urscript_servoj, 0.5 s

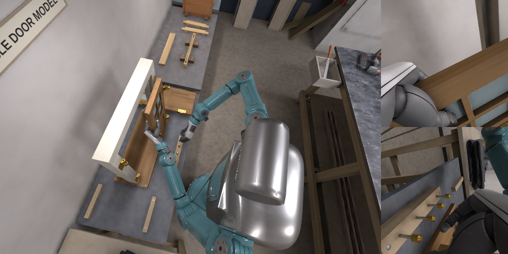R joints 62 74 -91 121 92 -20 -87, 396 -210 110, 57 14 -81, -24 97 0, 21, tips 15 22 125, 15 71 125, 6 43 74. L joints 32 -5 -46 83 79 6 37, 527 -168 337, 14 -92 37, -99 -15 -1, 0, tips 14 -40 124, 21 -51 125, 6 -52 125. Torso joints 325. Base. Camera 269 191 1098, 9 -44 -89, -94 -34 7
servoj([1.0862, 1.2865, -1.5964, 2.1153, 1.6090, -0.3477, -1.5122]) # right
rq_move(200) # right
set_thumb([0.015, 0.022, 0.125]) # right
set_index([0.015, 0.071, 0.125]) # right
set_middle([0.006, 0.043, 0.074]) # right
servoj([0.5642, -0.0955, -0.8004, 1.4559, 1.3831, 0.1094, 0.6515]) # left
rq_move(255) # left
set_thumb([0.014, -0.040, 0.124]) # left
set_index([0.021, -0.051, 0.125]) # left
set_middle([0.006, -0.052, 0.125]) # left
set_torso([0.325])
set_base([0.000, 0.000, 0.0000])

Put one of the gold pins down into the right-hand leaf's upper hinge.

servoj([1.0870, 1.2886, -1.5957, 2.1171, 1.6111, -0.3488, -1.5138]) # right
set_index([0.015, 0.072, 0.126]) # right
servoj([0.6902, -0.0739, -0.9369, 1.3517, 1.4268, 0.2455, 0.7441]) # left
set_thumb([0.022, -0.075, 0.104]) # left
set_index([0.018, -0.027, 0.112]) # left
set_middle([0.005, -0.039, 0.118]) # left
